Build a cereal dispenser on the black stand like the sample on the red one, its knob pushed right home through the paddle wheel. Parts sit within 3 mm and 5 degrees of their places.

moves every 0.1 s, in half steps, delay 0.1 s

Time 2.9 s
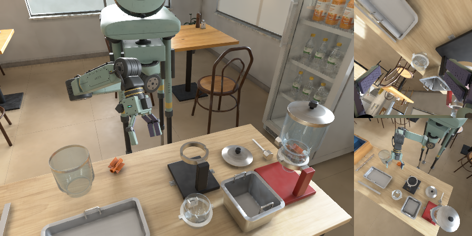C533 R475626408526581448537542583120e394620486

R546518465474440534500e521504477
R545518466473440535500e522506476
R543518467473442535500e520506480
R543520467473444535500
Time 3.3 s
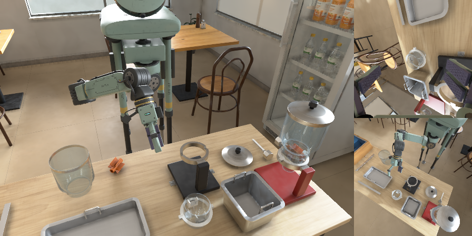C533 R485630401530578445484561578120e399622481

R543522467471444536500
R543524467471444536500
R541526468472444538500
R540528469470444539500e521506481
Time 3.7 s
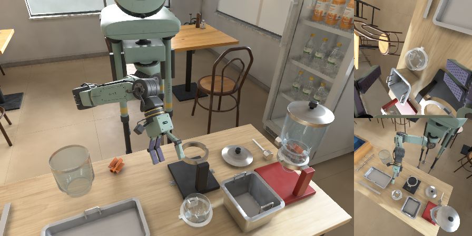C533 R495636393533575442438563546120e404624476

R540532469469446537500e517502486
R538534470469446537500
R539534472470446539500
R538534470469446540500
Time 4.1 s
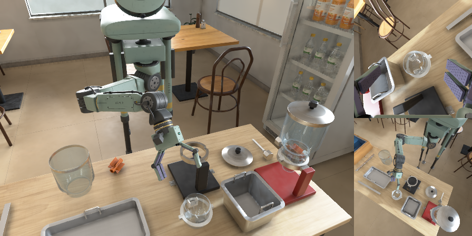C533 R504643387537571440412547501120e409625472

R538536470466448539500
R538536470466448539500e517504489
R531530477472456533500
R520518487481472522500
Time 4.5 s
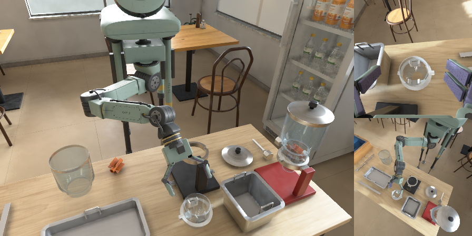C533 R512650380540568438411514457120e414627468

R509510492489486512500
R506506494494492506500
R505504497497494502500
R503504498497494502500
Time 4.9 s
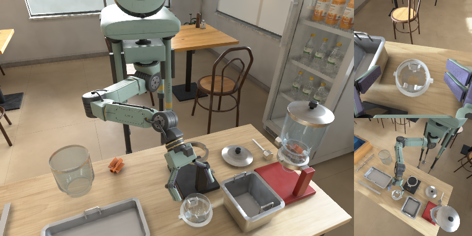C533 R515653378541566438416502447120e416627467

R502502499498496504500
R502500499
hold
hold
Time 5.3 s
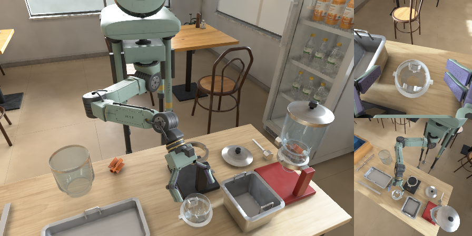C533 R515653378542566438417500444120e416627467

R503520498500500500490
R507540496
R506546494
R504544495
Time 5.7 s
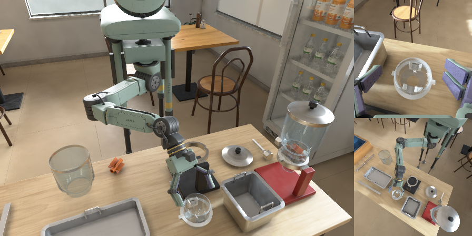C533 R516659377542566438417500444113e417630466

R502538496
R502532496
R502530499e500508500
R502526499
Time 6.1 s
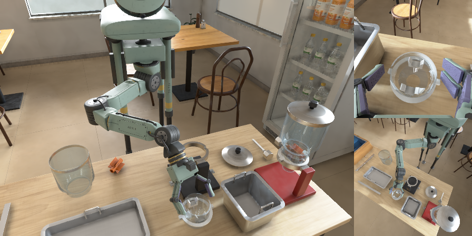C533 R517667377542566438417500444110e417635466

R499516498
hold
hold
hold
R500500500500500500460
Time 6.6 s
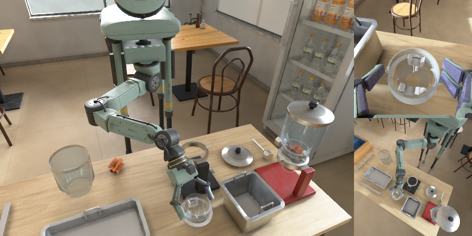C533 R517670376542566438417500444110e417636466

R500500500500500500460
R500500500500500500460
R500500500500500500460
R500500500500500500460
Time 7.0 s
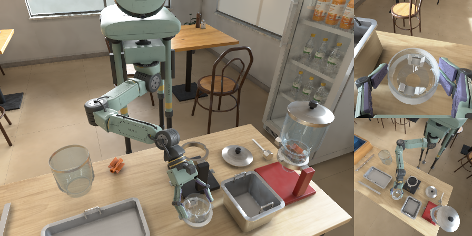C533 R517670376542566438417500444094e417636466

R500500500500500500460
R501500502500500500490
R501500502500500500490
R500500500500500500490
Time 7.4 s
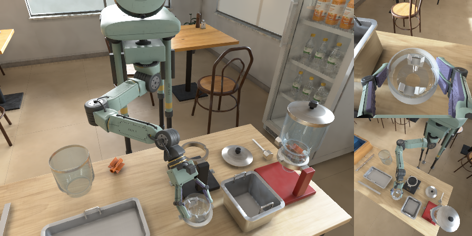C533 R517670377542566438417500444089e417636466

hold
hold
hold
R500474500
R500448500
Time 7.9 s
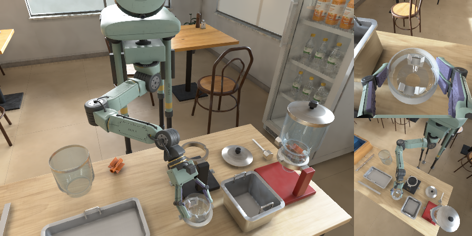C533 R517669377542566438417500445089e417636466

R501430504
R500424512
R500416522
R501412531e495446511
